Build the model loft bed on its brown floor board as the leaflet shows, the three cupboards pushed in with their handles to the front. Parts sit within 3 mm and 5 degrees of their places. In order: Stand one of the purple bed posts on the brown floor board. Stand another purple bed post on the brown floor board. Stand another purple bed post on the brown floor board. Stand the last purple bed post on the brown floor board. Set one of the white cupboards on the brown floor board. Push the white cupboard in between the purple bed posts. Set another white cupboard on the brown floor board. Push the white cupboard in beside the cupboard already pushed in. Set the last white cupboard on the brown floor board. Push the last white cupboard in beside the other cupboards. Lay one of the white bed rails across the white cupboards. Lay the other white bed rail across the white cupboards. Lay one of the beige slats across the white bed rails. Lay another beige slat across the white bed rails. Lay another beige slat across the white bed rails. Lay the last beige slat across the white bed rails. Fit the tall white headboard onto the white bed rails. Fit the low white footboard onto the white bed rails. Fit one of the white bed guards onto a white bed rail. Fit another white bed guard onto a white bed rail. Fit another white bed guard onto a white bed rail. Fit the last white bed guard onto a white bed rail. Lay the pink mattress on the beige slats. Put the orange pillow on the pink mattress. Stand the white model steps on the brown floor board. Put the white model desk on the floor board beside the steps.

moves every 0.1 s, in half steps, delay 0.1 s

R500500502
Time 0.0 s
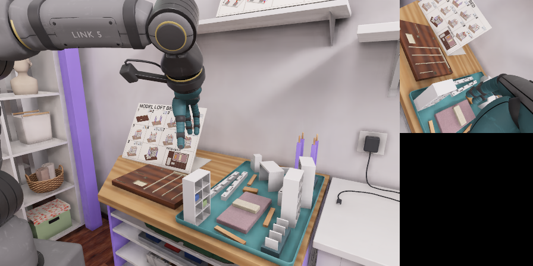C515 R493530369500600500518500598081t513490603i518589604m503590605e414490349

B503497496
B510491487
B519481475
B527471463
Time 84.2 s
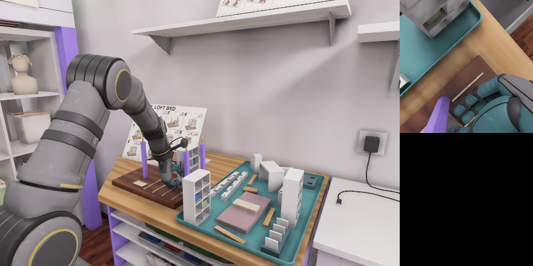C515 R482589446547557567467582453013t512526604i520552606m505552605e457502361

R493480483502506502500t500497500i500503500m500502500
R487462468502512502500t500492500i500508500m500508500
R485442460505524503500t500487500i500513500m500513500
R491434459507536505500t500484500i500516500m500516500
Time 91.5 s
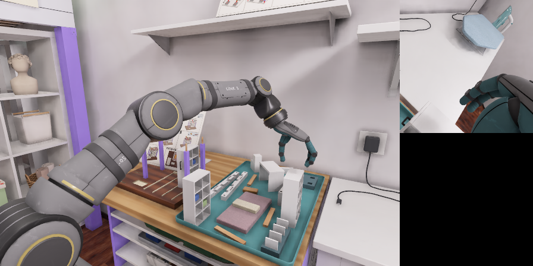C515 R565561410506600508585500448051t512508605i520571606m505571605e479521367

hold
R500500498
hold
hold
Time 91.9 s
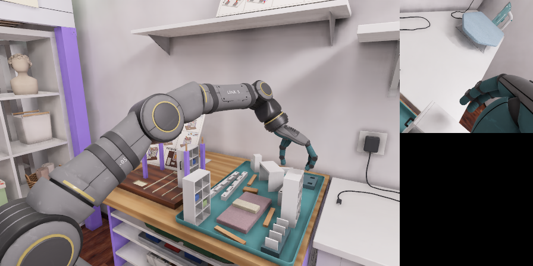C515 R565562410506599509585500447051t512508605i520571606m505571605e479521367

hold
R500518500
R500536500
R500550500
R500550500
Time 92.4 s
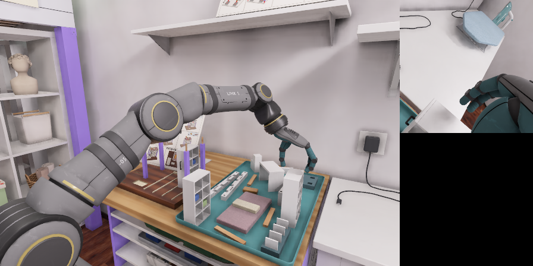C515 R565566410506599509585500447051t512508605i520571606m505571605e478521367

R502534500
R502518500
hold
Rt501503500i500499500m500497500
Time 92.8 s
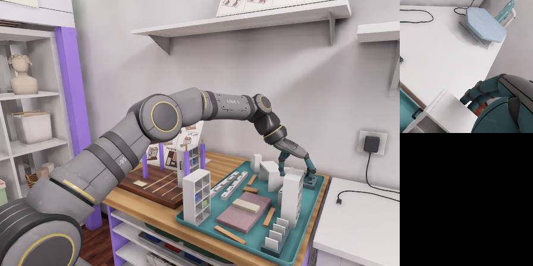C515 R565571410506599509585500447051t512508605i520571606m505571605e478521368

Rt501505500i500496500m500495500
Rt500505500m500495500
Rt500505500i500496500m500495500
Rt500504500i500495500m500495500
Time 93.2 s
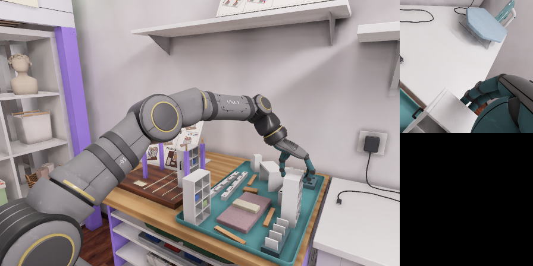C515 R565571410506599509585500447042t513512605i520567606m505567605e478521368

Rt500504500i500494500m500495500
Rt500504500i500494500m500495500
Rt500504500i500493500m500495500
Rt500499500i500499500m500495500
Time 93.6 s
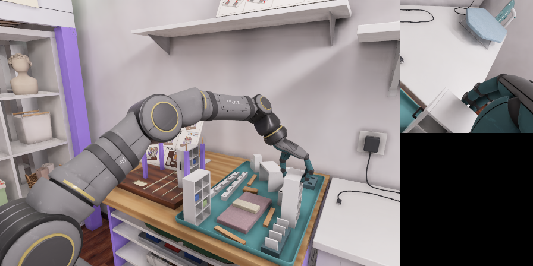C515 R565571410506599509585500447033t513515605i521562606m505561605e478521368

Rm500495500
Rt500501500i499497499m500499500
Rt500504499i499495499
Rm500501500
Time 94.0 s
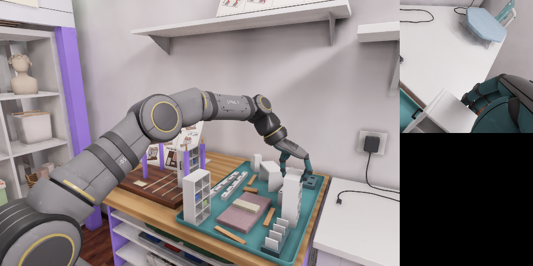C515 R565571410506599509585500447032t513514605i520560606m505557606e478521368

Rt500503500i500497500
hold
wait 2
R500498500
R500496500
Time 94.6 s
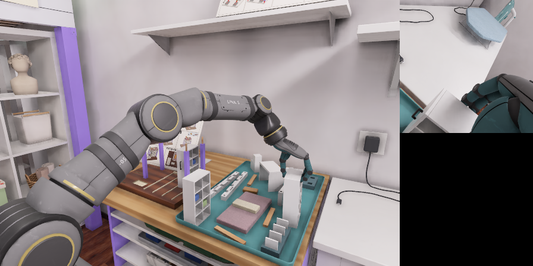C515 R565571410506599509585500447032t512514605i520559606m505558605e478521368

R500494500
R500492500
R500488498
R500482498
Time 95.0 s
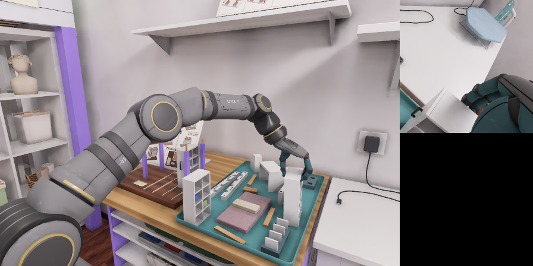C515 R565570410506599509585500448032t512514605i520559606m505558606e478521368

R500474498
R500472500
R500478500
hold
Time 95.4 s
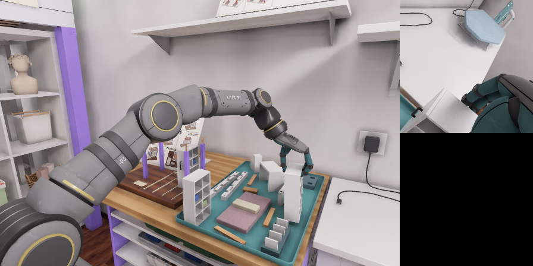C515 R565566410506599509585500448031t512514605i520559606m505558606e478521367

hold
hold
R485476505498490500500
R465452510498480500500
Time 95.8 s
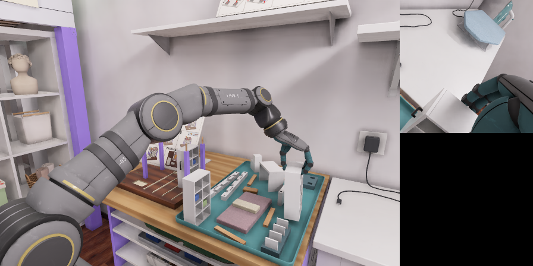C515 R565565410505599509586500448031t512514605i520559606m505558606e478520367

R444424517500468498500
R429408522500462500500
R423396525500458500500
R419392525498458500500
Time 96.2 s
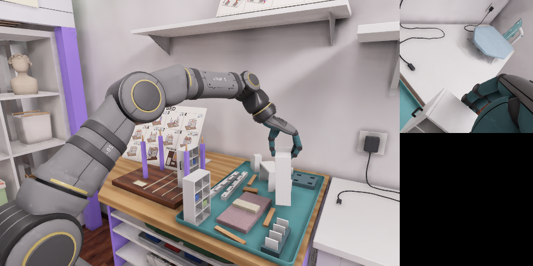C515 R554551413504599510594499467031t512514605i520559606m505558606e469508362

R419392527500456500500
R417392528498456500500
R419392525500456500500
R419392525500456500500
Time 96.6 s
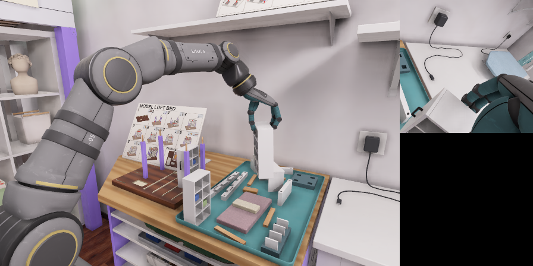C515 R540533418502600510600498493031t512514605i520559606m505558606e461499355

R419398525500454500500
R421406527500452500500
R423420527498452500500
R429432524500452500500
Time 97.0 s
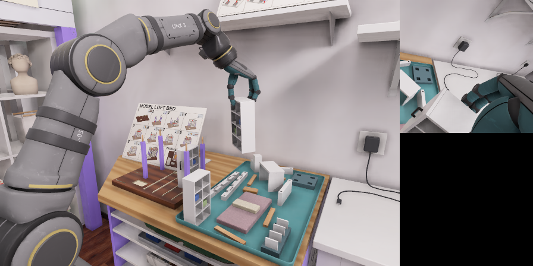C515 R526516423500600510598498520031t512514605i520559606m505558606e457496350

R433448521500452500500
R436460520500452500500
R440472520500452500500
R444480519500452500500
